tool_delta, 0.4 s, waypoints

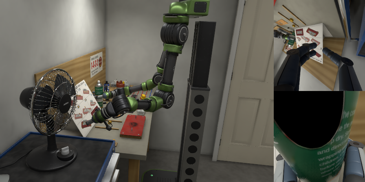R -336 583 1704, -100 7 7, 7 1 100, 61, tips 0 -40 146, 12 39 147, -12 39 147. L -215 511 1074, -48 55 69, -71 23 -67, 15, tips 0 17 145, 12 -15 147, -12 -15 146. Base. Camera 700, 1 30 95, 100 -4 0

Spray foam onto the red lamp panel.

R500496499500500498485t500508500i500492500m500492500 L500500500500500500501t500500500i500500500m500500500 B500500500
